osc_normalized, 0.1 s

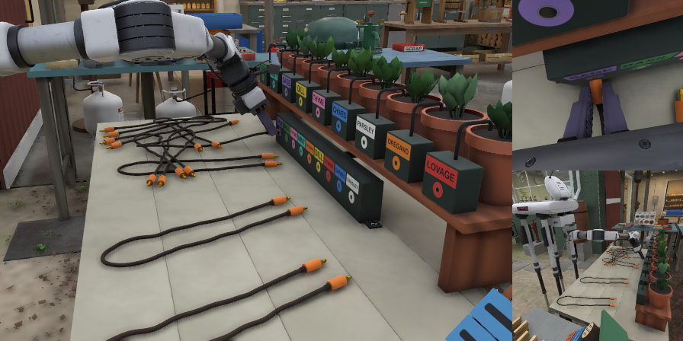R 885 193 44, 51 0 -86, 0 -100 0, 12. Base. Camera 545 -944 388, 24 90 -36, 97 -26 0

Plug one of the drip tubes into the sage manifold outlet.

[0.001, -0.002, 0.001, 0.000, 0.000, 0.000, 0.99, 0.000, 0.000, 0.000]
